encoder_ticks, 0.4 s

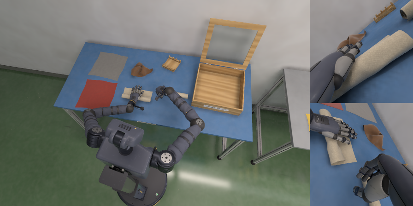R joints 79 25 -83 83 77 -54 4, 608 -8 952, 0 0 -100, 60 80 0, 18, tips 15 30 125, 21 63 125, 4 64 125, -12 63 122, -28 66 109. L joints 44 44 -75 103 -12 -63 89, 600 195 827, 44 5 -89, -89 -10 -45, 30, tips 56 -104 75, 27 -143 97, 4 -153 102, -17 -145 98, -40 -123 85. Torso joints 703. Base. Camera -147 -277 2341, 43 18 -88, 33 -94 -4
2942,2337,1107,2990,2924,1434,2098,18,15,30,125,21,63,125,4,64,125,-12,63,122,-28,66,109,2544,2544,1189,3217,1912,1333,3057,30,56,-104,75,27,-143,97,4,-153,102,-17,-145,98,-40,-123,85,703,0,0,2048

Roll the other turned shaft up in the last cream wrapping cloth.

2942,2336,1107,2987,2925,1434,2096,18,15,30,125,21,63,125,4,63,125,-12,63,122,-28,65,109,2562,2522,1196,3163,1940,1365,3036,29,57,-104,75,27,-143,98,4,-153,102,-17,-144,98,-40,-123,85,703,0,0,2048
